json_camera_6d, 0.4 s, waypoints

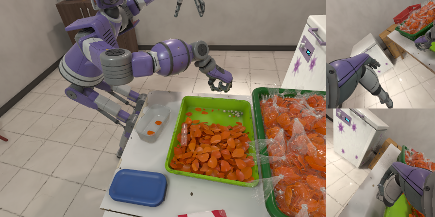R 242 -69 818, 9 73 67, 98 4 -18, 0, tips 17 37 106, 19 50 107, 6 44 66, -10 41 58. L 119 -440 895, 9 73 67, -97 -7 22, 96, tips 15 12 123, 21 -106 124, 4 -106 125, -13 -107 122. Camera 1322, -9 -73 -67
{"right": {"position": [0.242, -0.069, 0.818], "rotation": [0.160, -0.680, 0.716, 0.983, 0.040, -0.181], "gripper": 0.000, "thumb": [0.017, 0.037, 0.106], "index": [0.019, 0.050, 0.107], "middle": [0.006, 0.044, 0.066], "ring": [-0.010, 0.041, 0.058]}, "left": {"position": [0.119, -0.440, 0.895], "rotation": [-0.208, 0.674, -0.709, -0.974, -0.073, 0.216], "gripper": 0.096, "thumb": [0.015, 0.012, 0.123], "index": [0.021, -0.106, 0.124], "middle": [0.004, -0.106, 0.125], "ring": [-0.013, -0.107, 0.122]}}

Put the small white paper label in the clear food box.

{"right": {"position": [0.146, -0.055, 0.771], "rotation": [-0.271, -0.636, 0.722, 0.958, -0.251, 0.139], "gripper": 0.000, "thumb": [0.018, 0.044, 0.103], "index": [0.020, 0.044, 0.104], "middle": [0.006, 0.045, 0.063], "ring": [-0.010, 0.042, 0.056]}, "left": {"position": [0.118, -0.440, 0.895], "rotation": [-0.207, 0.675, -0.708, -0.974, -0.073, 0.216], "gripper": 0.096, "thumb": [0.015, 0.012, 0.123], "index": [0.021, -0.106, 0.124], "middle": [0.004, -0.106, 0.125], "ring": [-0.013, -0.107, 0.122]}}
